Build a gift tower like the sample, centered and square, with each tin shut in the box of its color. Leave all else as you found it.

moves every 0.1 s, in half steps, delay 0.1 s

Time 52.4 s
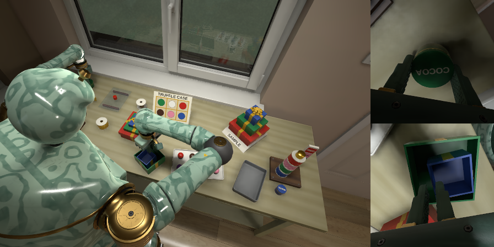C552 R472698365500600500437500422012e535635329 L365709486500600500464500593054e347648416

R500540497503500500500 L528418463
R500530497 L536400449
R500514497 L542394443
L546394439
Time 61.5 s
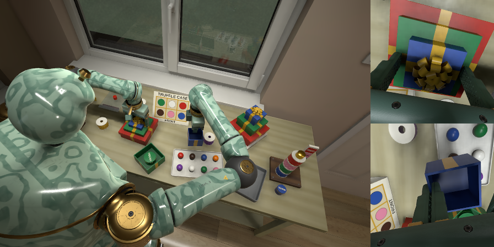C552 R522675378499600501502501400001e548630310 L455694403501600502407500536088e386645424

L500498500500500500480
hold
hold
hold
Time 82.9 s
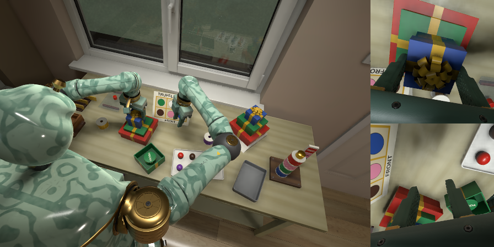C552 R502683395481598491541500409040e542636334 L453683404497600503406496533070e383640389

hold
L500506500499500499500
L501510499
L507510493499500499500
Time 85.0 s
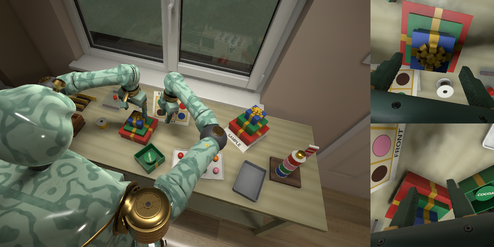C552 R484685402481598491541500409058e530637344 L454671401500600505410498543072e383632390

R430534526 L443530467511574486500e421576492
R459524516 L439554485510572487500e416606477
L448578499507562487500
R497502500 L466582503504546490500
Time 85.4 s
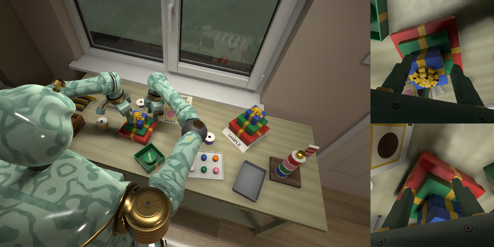C552 R469692408481598491541499409058e516640351 L444676395513599510440500580058e368646389

L484570502503526494500
L496544499501512499500
L500520497
L501504499
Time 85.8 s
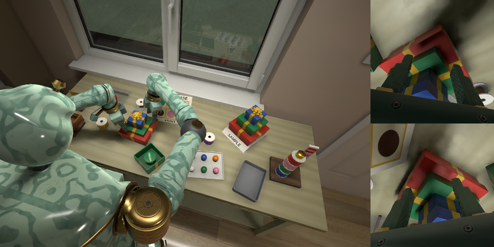C552 R469692409481598491541500409058e516641351 L439691396519598508459500591058e361663382

hold
hold
hold
R499512499 L500512500503498500500
R499526499503500500500 L499526501504498499500e498530484
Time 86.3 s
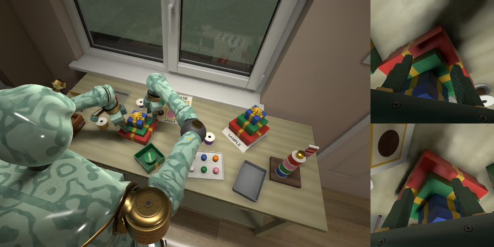C552 R469692409481598491541500409058e516641351 L439691396519598508459500591058e361663382

R497534497 L500534500504500499500e498536479
R499530499 L499532499
R499518499 L499518499
L499506499
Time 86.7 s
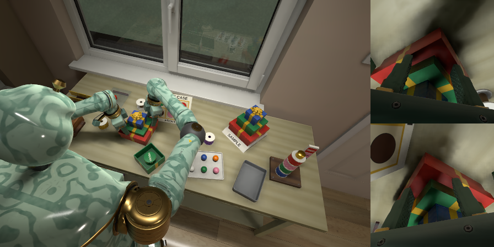C552 R468699409481598492541501409058e516644350 L439698396519598511459498591058e361669378

hold
R501500499500500500488 L501498499500500500488
hold
hold
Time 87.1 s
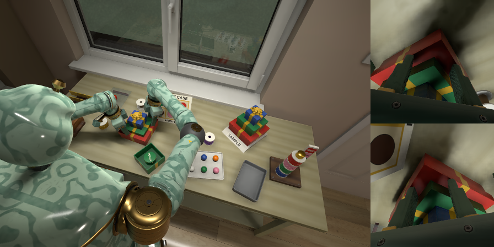C552 R468700408481598492541501409046e516645350 L439698396519598511459498591046e361669378

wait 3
R499498499500500500497 L499500499500500500497
L499500499500500500496
hold
hold
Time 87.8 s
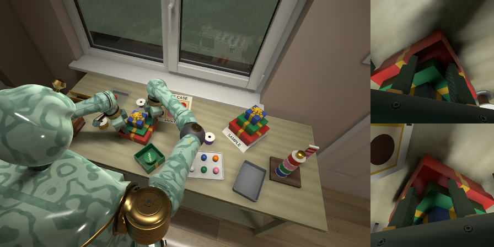C552 R468699408481598492541501409046e516645350 L439698396519598511459498591043e361669378

L500498500500500500497
R500498500500500500497 L500498500500500500496
hold
hold
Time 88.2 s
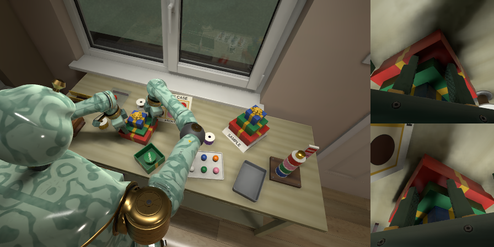C552 R468699409481598492541501409043e516645350 L439698396519598510459498591041e361669378

R499492499 L501492499
R499478499 L500480500
R500464494 L500464497
R501450490500504500500 L501450496500502500500
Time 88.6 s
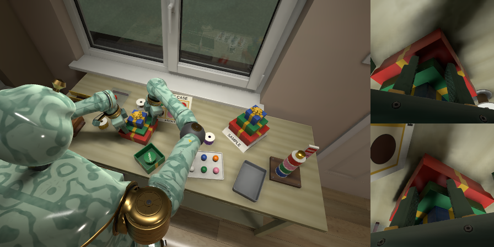C552 R469698409481598492541501409042e516644350 L439697396519598510459498591041e361668379

R510456476500508500500 L507454484500508500500
R518470453499512501500 L515470467500514500500
R530488426499518501500 L525488446500518500500e523500503
R541496403499524501497 L533494429500522500500e531508500
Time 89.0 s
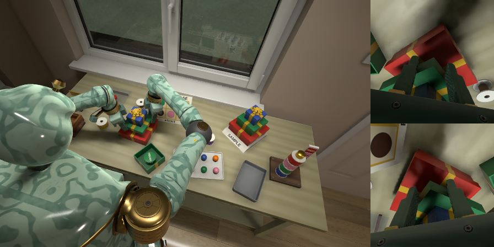C552 R470690404481598494536501407042e523640348 L440689393519598510464498593040e362662382

R545500388499526501496 L539498420499526499500
R547500381499528501508 L542498415499530499500
R544500381499528501508 L542498415500530497497
R543500385499526501500 L542498418500528497496
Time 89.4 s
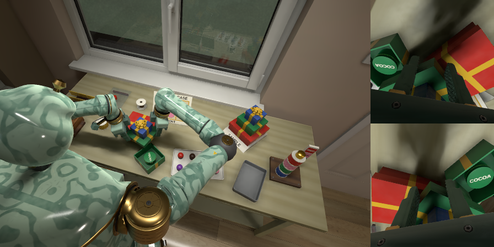C552 R480689383480598498518502402040e542639333 L448688378521598506481498598040e370663382

R536508403497522500500 L536506432499524499508e548514488
R526520425496518501500 L529516447500518500508e537524483
R514528452497510500500 L518526467500512500500
R505530474499506501500 L510528484501508499500
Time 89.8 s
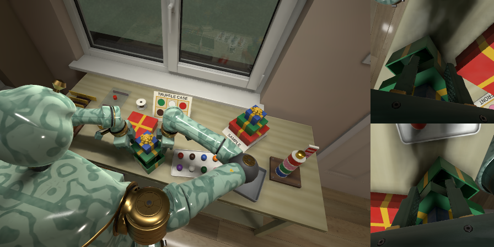C552 R488691363479598501501502400039e554639316 L455690364521598502498498600039e378665380

R498522490 L504522496
R497512497499500501508 L501510499
hold
hold
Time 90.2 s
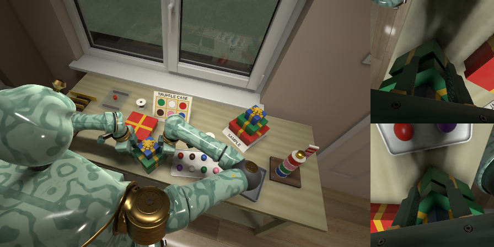C552 R489696360479598502498501400039e556641312 L456695362521598501502498600038e379669378

hold
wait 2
Le499494504
Le493474518
L501500501e490456530
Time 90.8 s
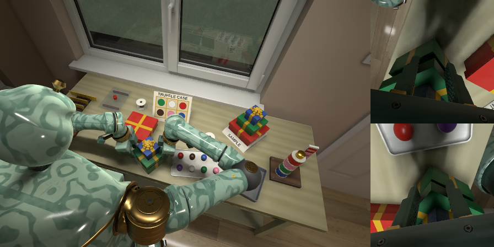C552 R489696360479598502498501400039e556641312 L456695362521598501502498600038e379669378

Le489446531
Le492458523
hold
L500498500
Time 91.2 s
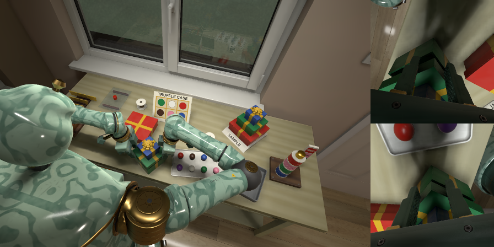C552 R489696360479598502498501400039e556641312 L456695362521598502502498600038e377660383

hold
hold
R500514500499498510500 L504502499500496508500
R501528501499496518500 L506504497500494517500
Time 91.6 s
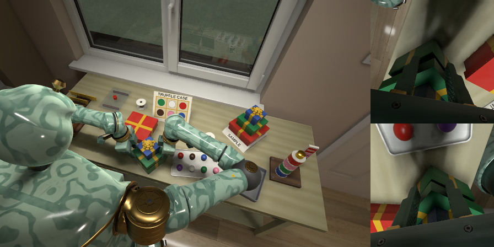C552 R489696360479598501498501400039e556641312 L456695362521598501502498600038e377659384

R501530499500496520500 L506506497500496517500
R499520499502498513500 L504506499502498510500
R492510500 L497504500
R486504500 L492500500
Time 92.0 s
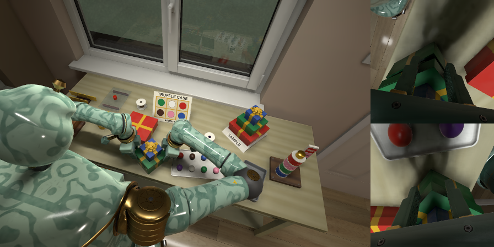C552 R489701360469595501500501400038e557645307 L457696361510599502500498600038e383655385

R483502500 L489498500500500500500
R484500499 L489500500
R489500500499498496500 L493506499500498494500
R492500500500498492500 L496512499500498489500
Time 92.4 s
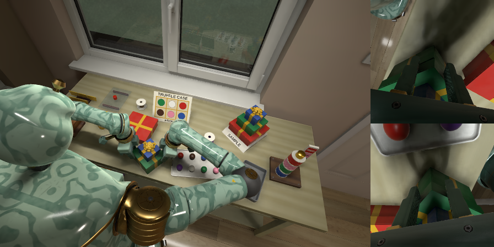C552 R487702360469595501499501400038e556646308 L454697361510599502500498600038e382654385

R494500500500500489500 L499516499501500484500
R496500499498500487500 L499518499500500483500
R496504499498500490500 L501518499498500487500
R497508500500500494508 L503516500499500493508
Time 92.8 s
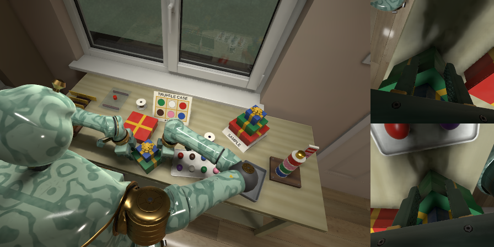C552 R486702360478597500500500400038e554645312 L453700361520598502500498600038e376661383

R503510500 L508512500
R508508500501498501490 L513508498501500499510
R506506500 L510506498501500499490
R496506499500500503506 L506504500500498497497
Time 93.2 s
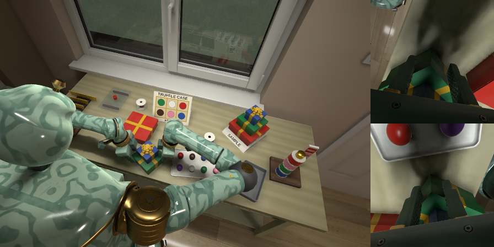C552 R488704360480598500500500400031e554646313 L455703361521598502500498600048e375664381

L503502500
hold
R494502500 L503502500500500500497
hold
